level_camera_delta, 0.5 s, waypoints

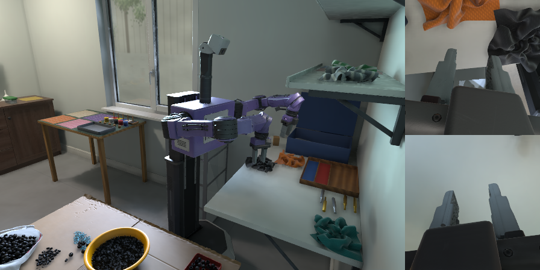R 302 538 1164, 0 100 -1, 94 1 33, 40. L 501 468 1387, -11 98 13, -77 0 -64, 39. Base. Camera 651, 1 33 94, 100 -2 0

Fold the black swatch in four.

R494512557501457500500 L500500500 B500500500
